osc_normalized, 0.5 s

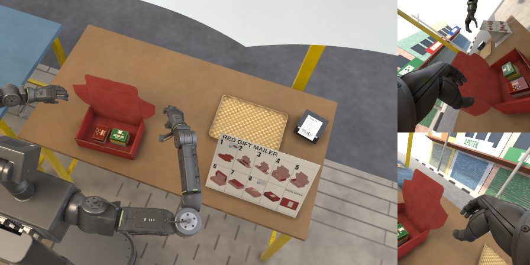R 543 -275 1119, 19 44 -87, 86 35 37, 37, tips 12 14 104, 18 64 106, 3 64 105, -11 64 102, -23 66 92. L 496 181 1064, 41 -27 -87, -41 80 -44, 36, tips 12 -15 104, 18 -64 105, 3 -64 105, -11 -64 102, -23 -66 92. Base. Camera -167 -603 2533, 44 12 -89, 33 -94 4

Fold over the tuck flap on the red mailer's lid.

[0.064, 0.024, -0.102, 0.264, 0.013, -0.277, 0.08, 0.000, 0.000, 0.000, 0.000, 0.000, 0.000, 0.000, 0.000, 0.000, 0.000, 0.000, 0.000, 0.000, 0.000, 0.000, 0.099, -0.102, 0.318, -0.200, -0.126, 0.088, 0.03, -0.001, 0.007, 0.000, 0.000, -0.008, 0.000, 0.000, -0.008, 0.000, 0.000, -0.008, 0.000, 0.001, -0.008, 0.000, 0.000, 0.000, 0.000]
